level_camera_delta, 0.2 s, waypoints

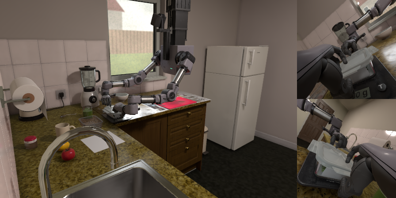R -320 510 1531, 21 81 -54, 15 -57 -80, 25, tips 16 19 108, 23 74 110, 5 43 75, -11 40 66, -27 38 59. L -230 508 1412, -38 77 51, 56 63 -54, 25, tips 15 -19 108, 23 -75 110, 5 -44 74, -11 -40 66, -27 -38 60. Base. Camera 570, 0 27 96, 100 0 0

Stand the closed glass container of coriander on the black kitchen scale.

R495499522500500500501t500500500i500501501m500500500r500500500l500500500 L519500488500499500501t500499500i500499501m500500500r500500500l500500500 B499500500
